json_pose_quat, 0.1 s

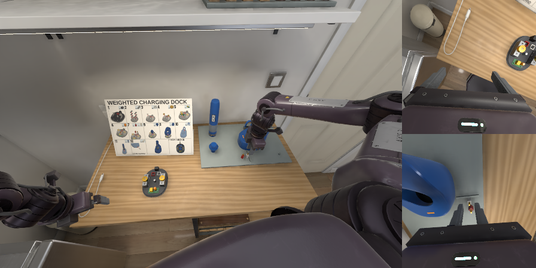R 425 -431 76, 0 0 -100, -94 35 0, 26. L 412 268 135, 24 0 -97, 0 -100 0, 110. Base. Camera 128 -32 680, 61 -26 -75, -40 -92 0
{"right": {"position": [0.425, -0.431, 0.076], "rotation": [0.001, -0.571, 0.821, 0.000], "gripper": 0.026}, "left": {"position": [0.412, 0.268, 0.135], "rotation": [0.000, 0.992, 0.000, 0.123], "gripper": 0.110}, "base": [0.000, 0.000, 0.000]}

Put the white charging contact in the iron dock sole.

{"right": {"position": [0.425, -0.430, 0.070]}}
